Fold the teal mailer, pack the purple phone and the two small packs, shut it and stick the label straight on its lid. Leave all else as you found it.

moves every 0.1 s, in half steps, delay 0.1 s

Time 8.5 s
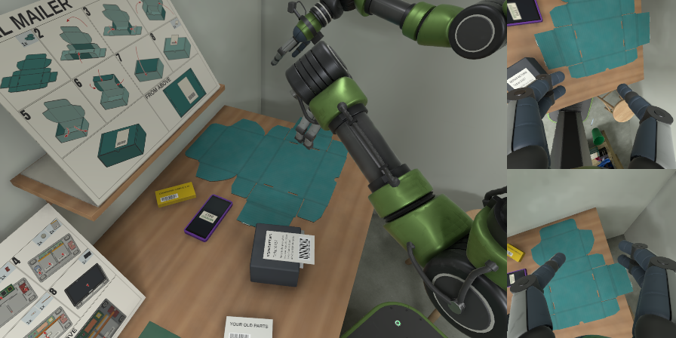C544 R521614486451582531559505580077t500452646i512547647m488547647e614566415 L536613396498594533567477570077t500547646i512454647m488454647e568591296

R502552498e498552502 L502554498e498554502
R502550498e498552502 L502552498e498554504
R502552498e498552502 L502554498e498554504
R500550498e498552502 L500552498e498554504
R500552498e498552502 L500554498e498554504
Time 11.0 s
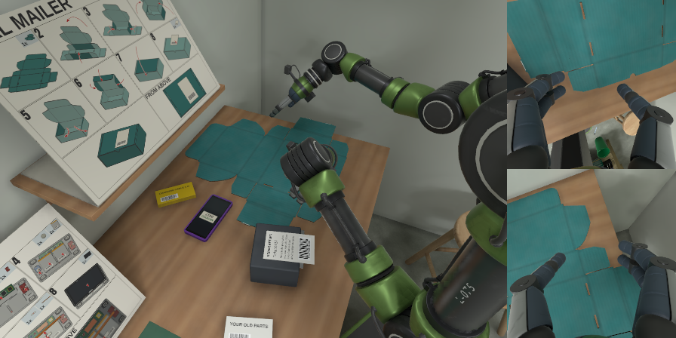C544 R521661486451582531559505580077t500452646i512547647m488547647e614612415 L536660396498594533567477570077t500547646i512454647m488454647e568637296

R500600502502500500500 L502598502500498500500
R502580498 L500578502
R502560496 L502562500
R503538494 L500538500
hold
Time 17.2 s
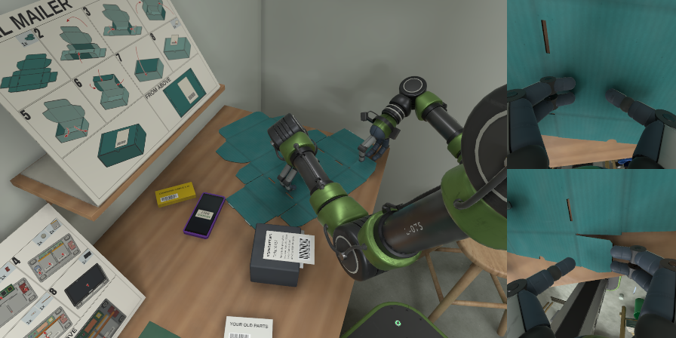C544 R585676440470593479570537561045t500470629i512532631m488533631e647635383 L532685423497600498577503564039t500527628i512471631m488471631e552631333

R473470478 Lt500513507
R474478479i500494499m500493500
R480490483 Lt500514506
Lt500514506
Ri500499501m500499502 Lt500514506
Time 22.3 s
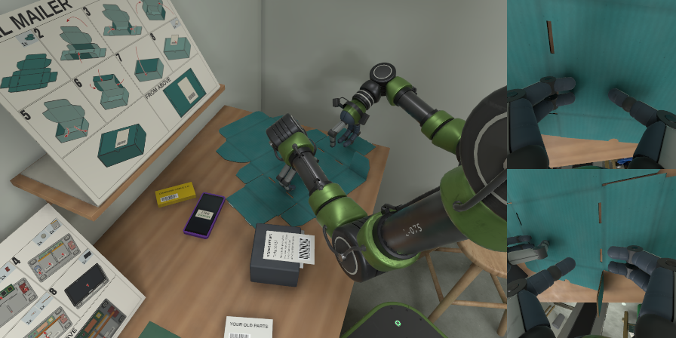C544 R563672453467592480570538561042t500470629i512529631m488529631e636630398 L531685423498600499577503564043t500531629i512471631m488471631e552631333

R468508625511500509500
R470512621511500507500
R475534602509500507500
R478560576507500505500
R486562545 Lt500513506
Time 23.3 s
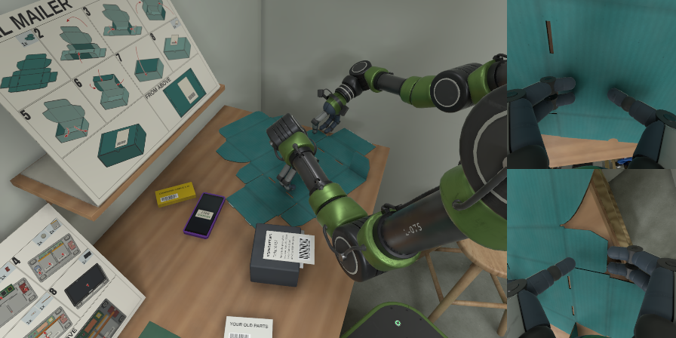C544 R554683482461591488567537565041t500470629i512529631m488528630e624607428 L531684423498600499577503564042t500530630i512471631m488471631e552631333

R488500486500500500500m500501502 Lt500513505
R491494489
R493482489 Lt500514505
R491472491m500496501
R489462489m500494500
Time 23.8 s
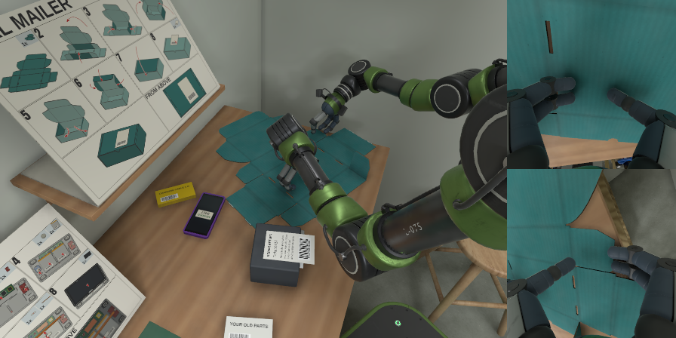C544 R553681480461592489567536565044t500470629i512529631m488534632e624609425 L531684423498600499577503564042t500530630i512471631m488471631e552631333

R484458486m500492499
R480458481m500490498
R477462477m500488497
R475468475m500487497 Lt500514504
R475478473m500486496
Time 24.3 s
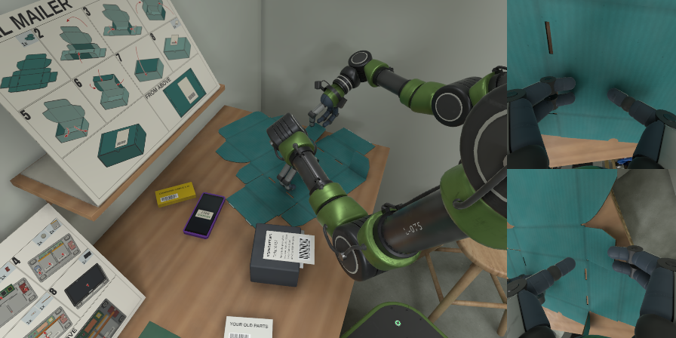C544 R550672479461592489567536565045t500470629i512529631m488535632e624613422 L531684423498600499577503564042t500530630i512471631m488471631e552631333

R479488475m500487497
Rm500490499
hold
Rm500504502
Rm500507502
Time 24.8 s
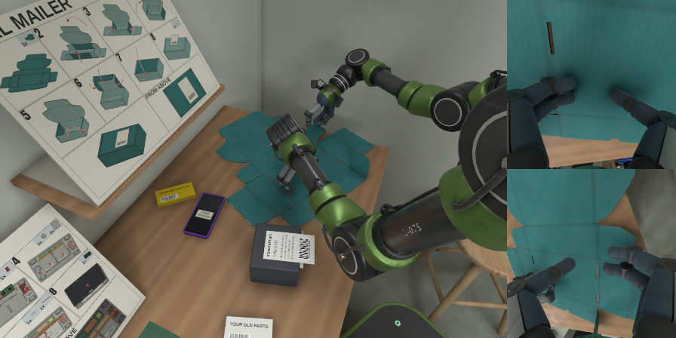C544 R547670475461591488567537565038t500470629i512529631m488521628e623614419 L531685423498600499577502564044t500532629i512471631m488471631e552631333

Rm500507502 Lt500511505
Lt500510505
hold
Lt500509505
R500484500
R500462500 Lt500508505
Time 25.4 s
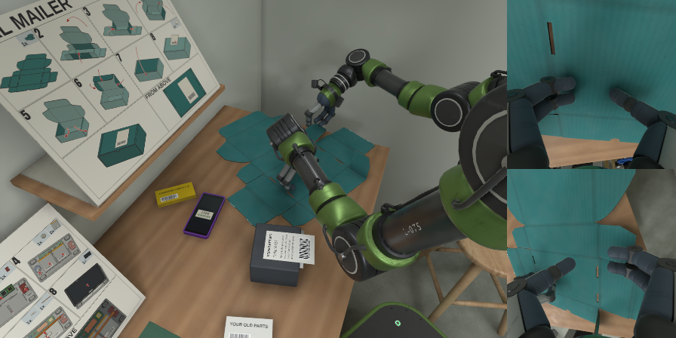C544 R547670475461591488567537565041t500470629i512529631m488528631e623614419 L531684423498600499577502564044t500532630i512471631m488471631e552631333

R517474512
R541518529 Lt500507505
R551566541 Lt500507504
R541596542
R524594531 Lt500506504
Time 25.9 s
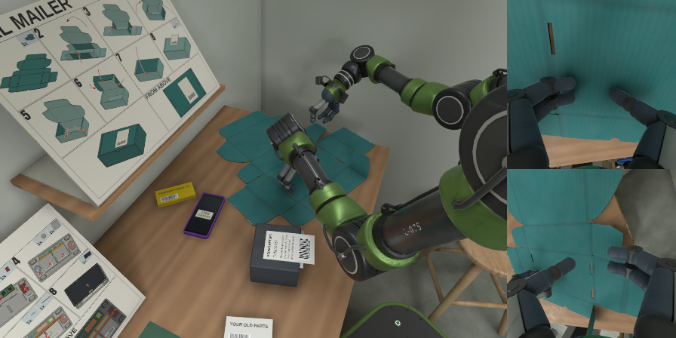C544 R552670479461591488567537565041t500470629i512529631m488528631e625613421 L531684423498600499577502564044t500532630i512471631m488471631e552631333

R510568515
R502538502 Lt500506504
R493516493 Lt500505503
R487506488
R484504484m500502502
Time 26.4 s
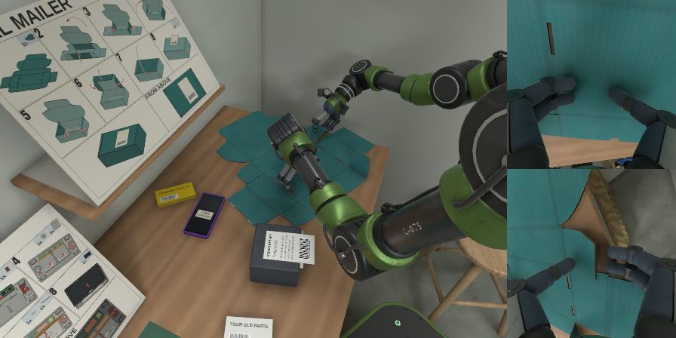C544 R555683483461591488567537565041t500470629i512529631m488527629e623605429 L532684424498600499577502564044t500532630i512471631m488471631e552631333

R486502484 Lt500504503
R490494487m500503502
R493484491
R495474491m500503502 Lt500503503
R493462493m500501501
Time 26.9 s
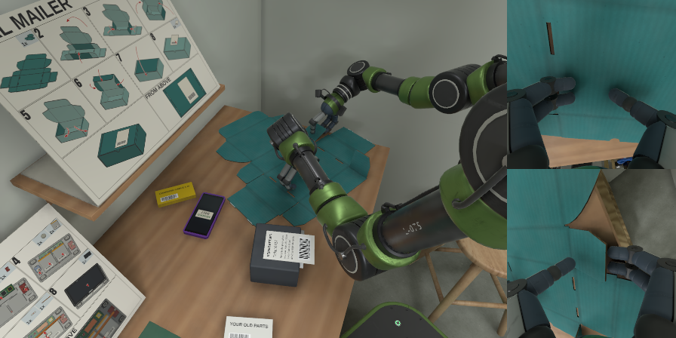C544 R552682481461591488567537565042t500470629i512529631m488529631e623608427 L532684424498600499577502564044t500532630i512471631m488471631e552631333

R489458491m500499500
R486458486m500499499
R482460484 Lt500502503
R480464481
R480470481
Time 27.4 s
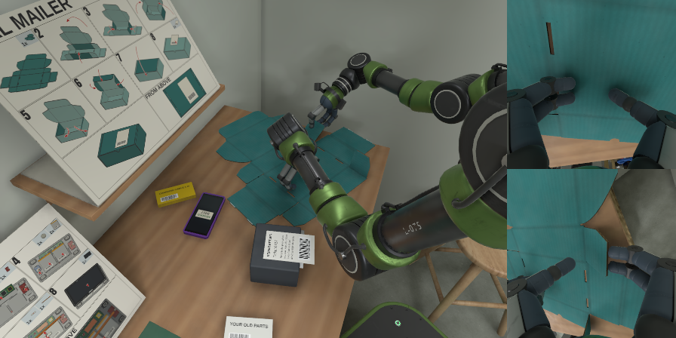C544 R550674479461591488567537565042t500470629i512529631m488529631e624612423 L532684424498600499577502564043t500531630i512471631m488471631e552631333

R482476484 Lt500502503
Lt500502503
hold
Ri500499499 Lt500502503
R498500498
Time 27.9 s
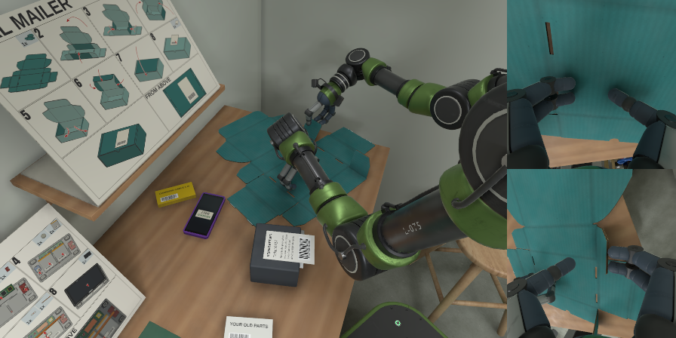C544 R547670476461591488567537565042t500470629i512529631m488529631e623614420 L532684424498600499577502564043t500531630i512471631m488471631e552631333

Lt500502503
hold
Lt500502503
hold
R498498498
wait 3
R516504514502500496500
R533514528505500495500
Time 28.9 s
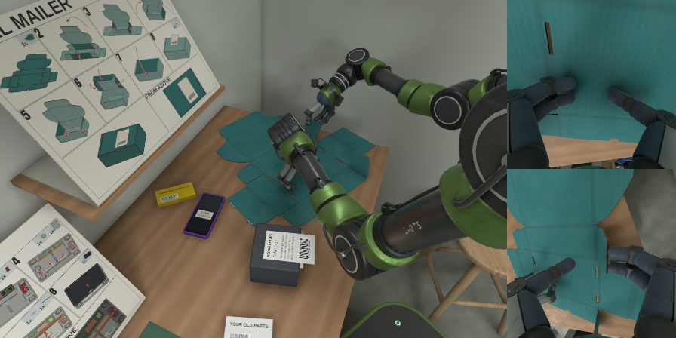C544 R547670476461591488567537565042t500470629i512529630m488529631e623614420 L532684424498600499577503564042t500530630i512471631m488471631e552631333

R546536538
R544556536 Lt500501503
R529566524500500502500
R509560507498500504500
R480542481
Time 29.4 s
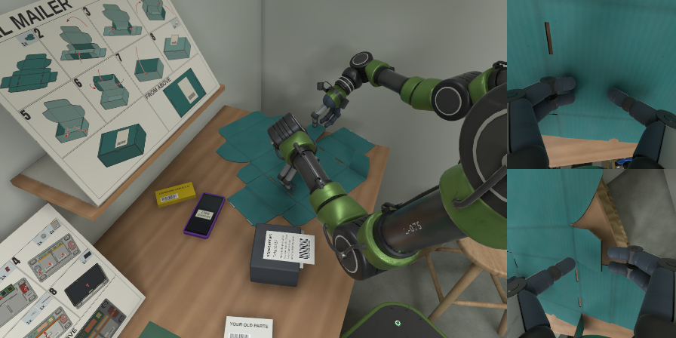C544 R554678483463592490567535565042t500470629i512529630m488529631e624610425 L532684424498600499577503564042t500530630i512471631m488471631e552631333

R458520464498500502500 Lt500502503
R455486460
R460456463
R462438467
R458438462
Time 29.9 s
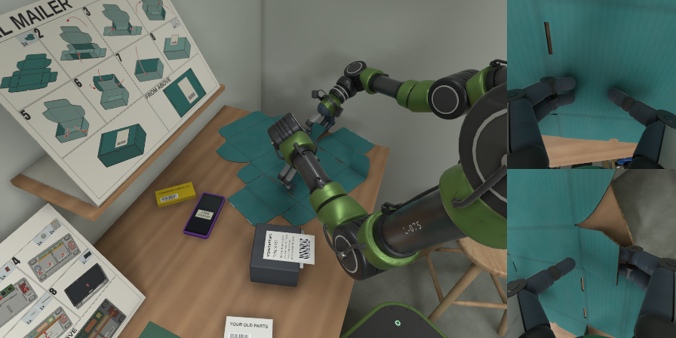C544 R548680478461591488567537565042t500470629i512529630m488529630e622610424 L532684424498600499577503564042t500530630i512471631m488471631e552631333

R449454455
R442470448i500500501
R438492446 Lt500503503
R436510448i500499500
R444530452
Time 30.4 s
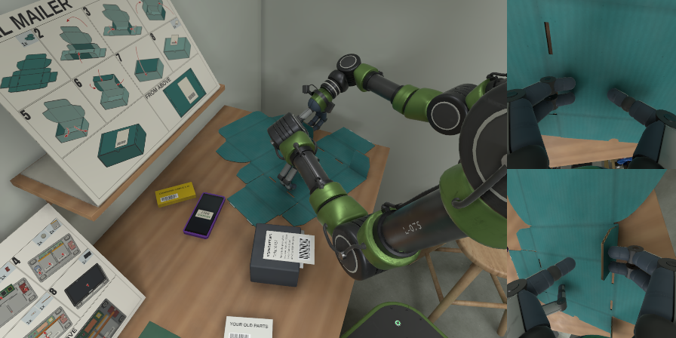C544 R538671469461591488567537565043t500470629i512529631m488530631e620615416 L532684424498600499577503564042t500530630i512471631m488471631e552631333

R455542460m500498500
R467544472
R480536481
R503502490 Lt500502502
R527470495
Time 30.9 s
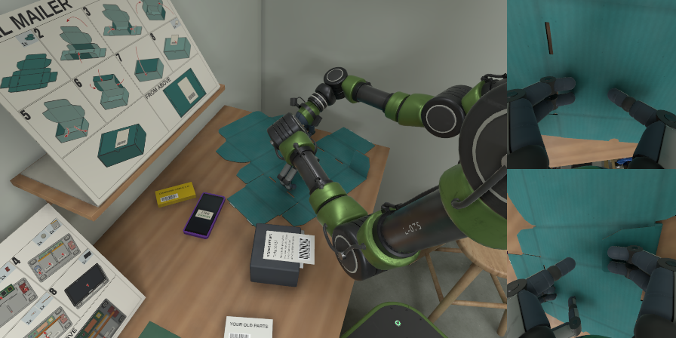C544 R529679461461591488567537565042t500470629i512529631m488529631e615614414 L532684424498600499577503564042t500530630i512471631m488471631e552631333

R561450498
R589452497 Lt500502503
R609468496
R611484496
R587494497
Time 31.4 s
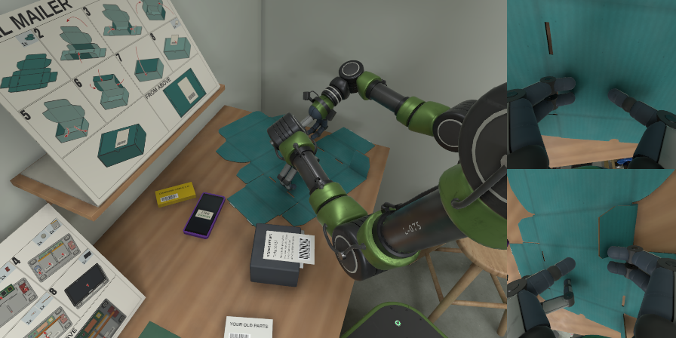C544 R541671461461591489567537565041t500470629i512529631m488528631e625622408 L532685424498600499577503564042t500530629i512471631m488471631e552631333

R553498497m500501500
R524500499
hold
Lt500502504
hold
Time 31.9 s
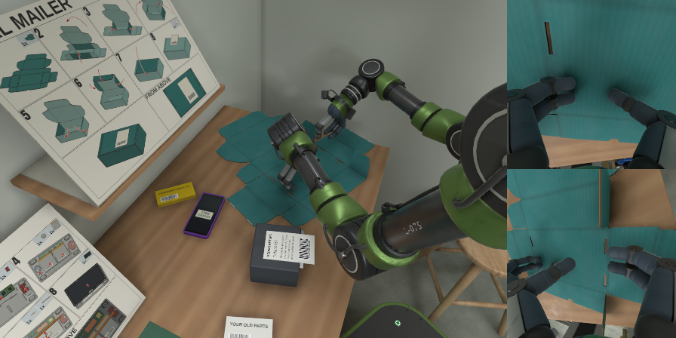C544 R553671461461591488567537565042t500470629i512529631m488529631e631626404 L532685424498600499577503564042t500530629i512471631m488471631e552631333

hold
R538502519496500498500 L515494508498500504500t500493501i500509500m500508500
R578504540492498497500 L531472526501500504500t500497500i500501500m500501500
R612506557488498497500 L556460553505500507500t500493497i500505498m500505498
R623508560488498497500 L571456576511500507500t500487493i500509496m500509496
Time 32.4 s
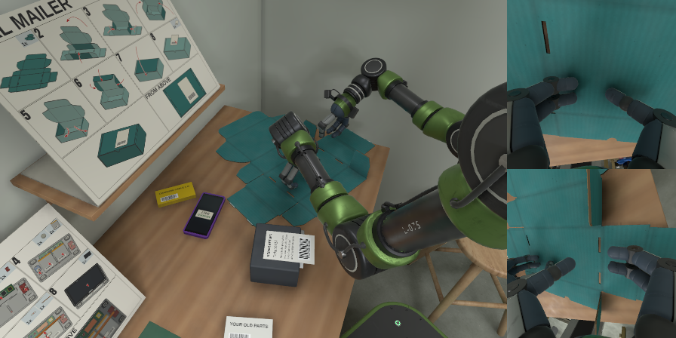C544 R558671463462592487567537564042t500470629i512529631m488529631e633626406 L533684425497600498576503564034t500526630i512475631m488475631e553630334

R626514558488500497500 L584464587513500508500t500484491i500513495m500513495
R620522556488500497500 L585472593515500506500t500498502i500504501m500503501
R596542538490500499500 L576480598513500506500t500502505i500501503m500502503
R568558523492498501500 L563484605512500503500t500502504i500499502m500499502
R537550507 L540492612t500493498i500505499m500505499
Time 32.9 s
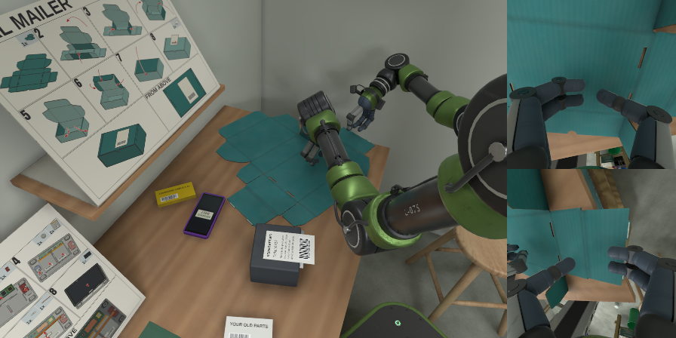C544 R583675475463590478567542561042t500470629i512529631m488529631e640622416 L549677443492599507576502565017t500517627i512483629m488482629e557627343

L518500615506500501500t500499500i500501500m500501500
R504508497500500500500 L493504606t500503502i500499501m500500501
R501500496 L475502589t500505503
L458500573
L454498561
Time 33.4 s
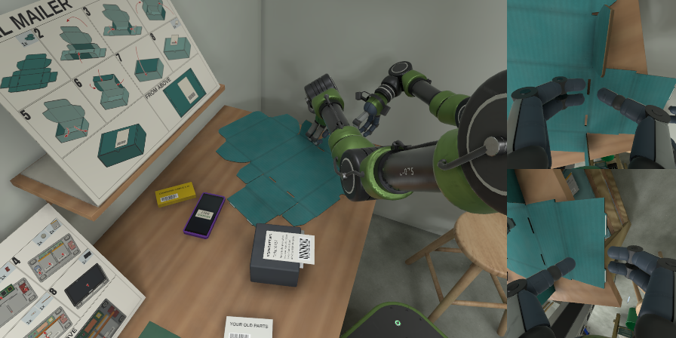C544 R587682476463590476566544560042t500470629i512529631m488529631e641620418 L552677466491599510576501565017t500517629i512484630m488484630e556612364

L465498540
hold
L494498501
hold
hold
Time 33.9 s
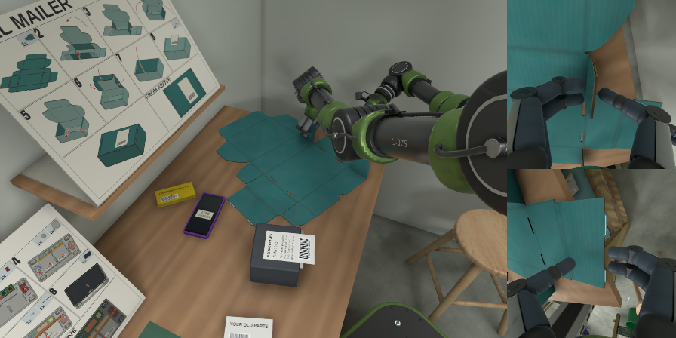C544 R587682476463590476566544560042t500470629i512529631m488529631e641620418 L546677475491599510576500565018t500518630i512483630m488483630e552600375

hold
hold
L501496492
hold
hold
hold
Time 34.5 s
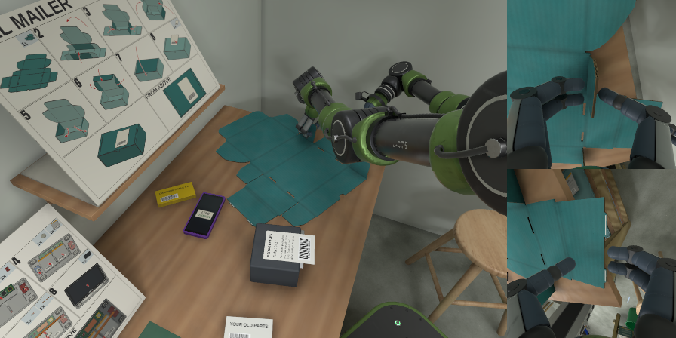C544 R587682476463590476566544560042t500470629i512529631m488529631e641620418 L546677475491599510576500565018t500518630i512483630m488483630e552601374

hold
L499498496t500497500i500502500m500502501
Lt500495500i500505500m500504501
Lt500495500m500505500
Lt500495500i500505500m500505500
Lt500495500i500505500m500505500
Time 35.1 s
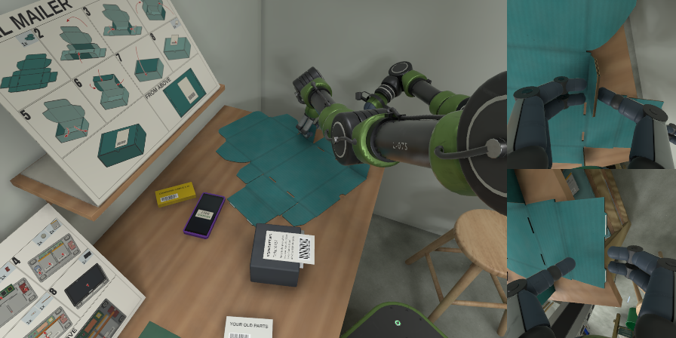C544 R587682476463590476566544560042t500470629i512529631m488529631e641620418 L546677474491599510576500565011t500514630i512486630m488486631e552601374

Lt500495500i500505500m500505500
Lt500495500i500505500m500505500
Lt500495500i500505500m500505500
Lt500499499i500501500m500501499
Lt500496496i500502498m500503497
Lt500493494i500504496m500505496
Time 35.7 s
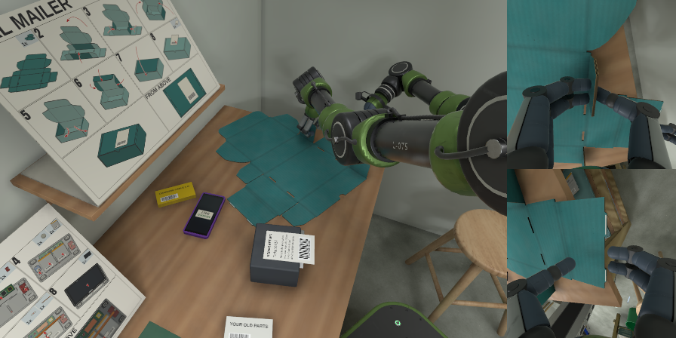C544 R587682476463590476566544560042t500470629i512529631m488529631e641620418 L546676474491599510576500565000t500509631i512492631m488492632e552601374

Lt500492494i500506496m500506496
hold
hold
Lt500493496
L501488496
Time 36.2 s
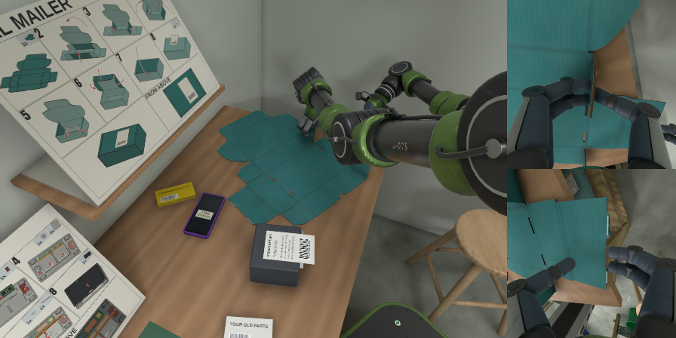C544 R587682476463590476566544560042t500470629i512529631m488529631e641620418 L546677474491599510576500565000t500508628i512492630m488492630e552601374

L501478496
L501470496
L501468496
R489498489 L501474496
R478498479
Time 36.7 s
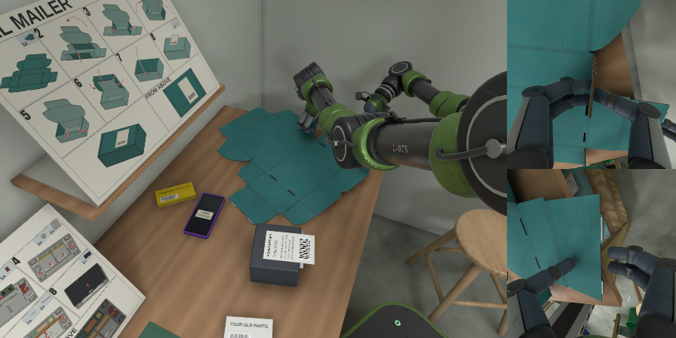C544 R587682476463590476566544560042t500470629i512529631m488529631e641620418 L546672474491599511576500565000t500507628i512492630m488492630e553603373

R468498470
R464498467
R468496470 L498504498
R473494474 L500516498
R482494482 L500524498
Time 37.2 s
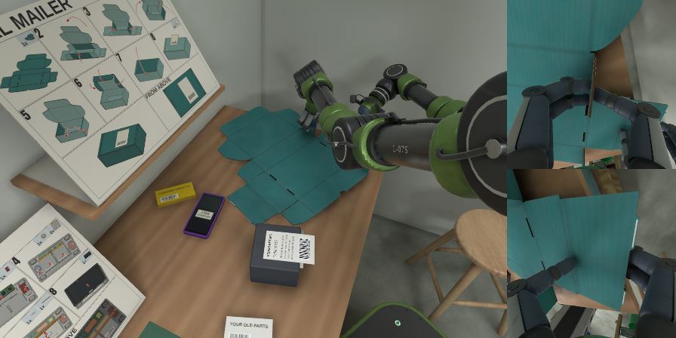C544 R581682471463590476567544561042t500470629i512529631m488529631e639623414 L546672474491599510576500565000t500507628i512492630m488492630e553603372

L501526496
L501518496
L501510496
hold
hold
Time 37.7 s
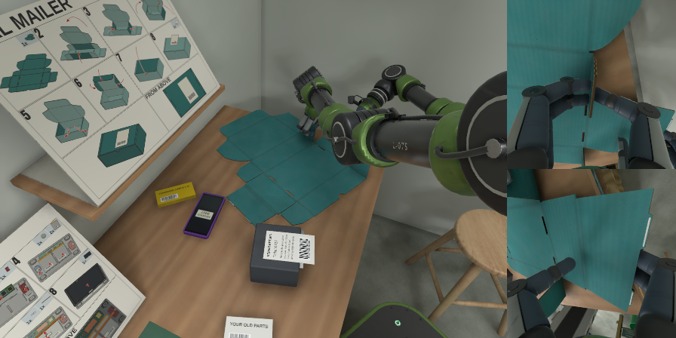C544 R580681470463590476566544560042t500470629i512529631m488529631e639624412 L546676474491599510576500565000t500507628i512492630m488492630e552601374

hold
hold
hold
hold
R501494496
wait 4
Lt500496498i500504498m500504498
Lt500499500i500501500m500501500
Lt500501500i500499500m500499500
Lt500503500i500497500m500497500
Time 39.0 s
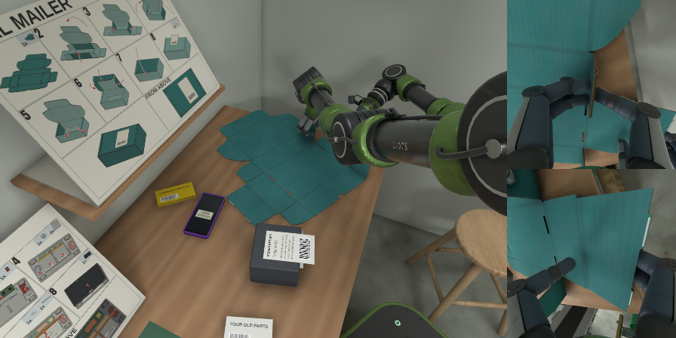C544 R580681469463590476566544560042t500470629i512529631m488529631e639624412 L546676474491599510576500565000t500508629i512492630m488491631e552601374

Lt500504499i500496499m500496499
Lt500507500i500493500m500494500
Lt500515500i500486500m500486500
Lt500518501i500483501m500484501
Lm500486500
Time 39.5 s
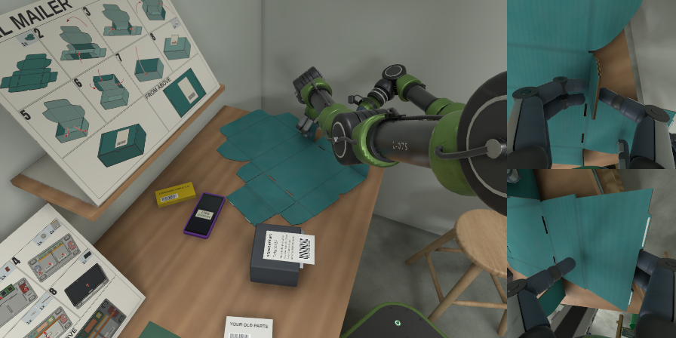C544 R580681469463590476566544560042t500470629i512529631m488529631e639624412 L546676474491599510576500565020t500519629i512482630m488482630e552601374

Lm500492500
hold
hold
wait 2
L508496487
L529496461
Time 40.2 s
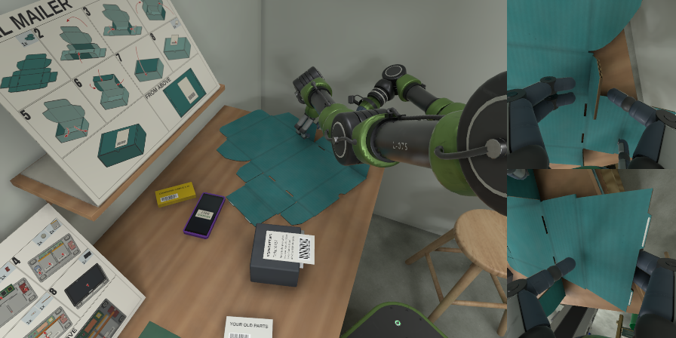C544 R580681469463590476566544560042t500470629i512529631m488529631e639624412 L546676474491599510576500565042t500530630i512471631m488471631e552601374

L549496432
L549496399
L530492379
L503496369496500498500
L476500368494500497500
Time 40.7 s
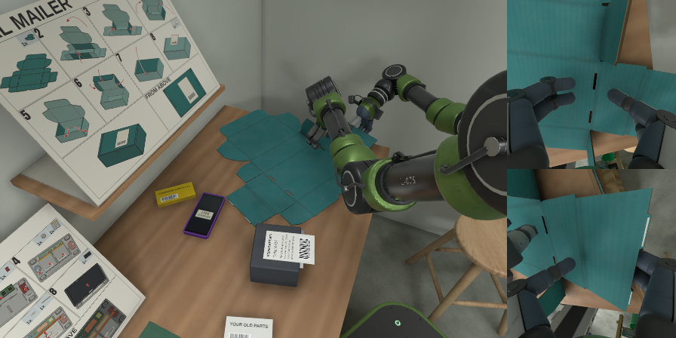C544 R580681469463590476566544560042t500470629i512529631m488529631e639624412 L554675458491599511576500565042t500530630i512471631m488471631e557618357

Ri500500499 L451510377488500497500
L432518385487498494500
L421522391483498494500
L421524395483500494500
L434528415485500494500
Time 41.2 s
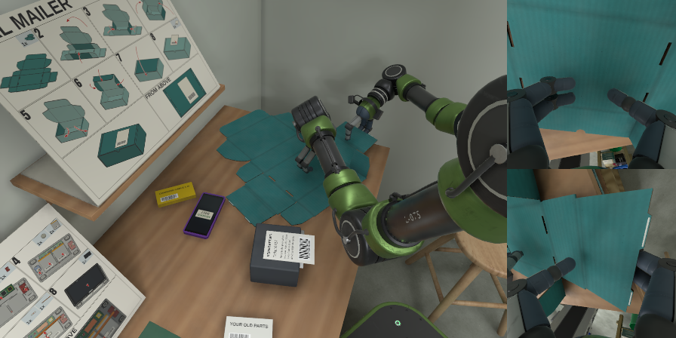C544 R580681469463590476566544560042t500470629i512529630m488529631e639624412 L543678433494600503576502565042t500530630i512471631m488471631e556629338

R500498498502500498500 L453534438488500497500
R496502498509502489500i500500501 L474538464
R494508497521502476500 L488538482
R493512495528504467500 L497528494
R495512495533504462500
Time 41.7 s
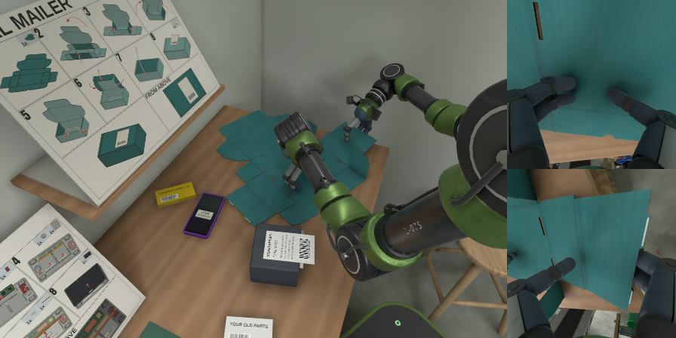C544 R579682470469594482570535563042t500470629i512530631m488529631e639625410 L535685424497600497576504565041t500529628i512471631m488471631e554631332

R495512493533504460500
R495510495533504460500
R495508493533504460500 Lt500502503
R495504493533504462500i500498500m500499500 Lt500503504
R495502493533502462500
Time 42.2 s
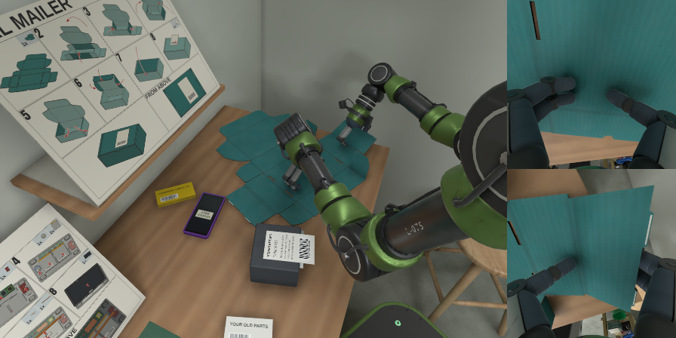C544 R579684469496600506576499565042t500471629i512530631m488530631e636628402 L535685424497600498576503565040t500528627i512471631m488471631e553631332

R495498493533502462500i500497499
R497498494533504462500 Lt500504504
R497496494531504464500t500498502
R489484491516502482500 Lt500504504
R482470486498500502500t500497503
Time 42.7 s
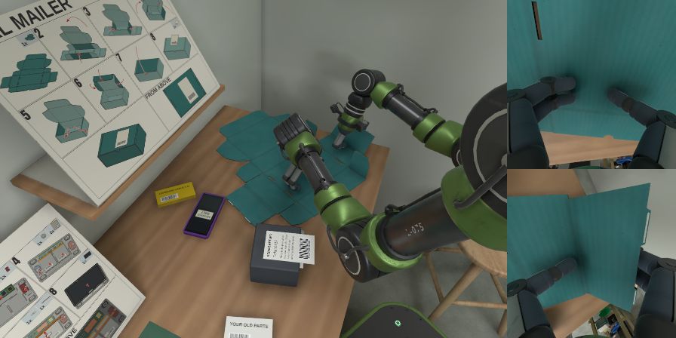C544 R579683469522594527573466559040t500472628i512529630m488529631e632630396 L535685424497600498576503565041t500529628i512471631m488471631e553631332

R476458481481498522500 Lt500504504
R474452479474498531500
R473450476471498535500t500500499 Lt500504505
R469446472472496533500t500501499 Lt500505505
R462446467472496533500
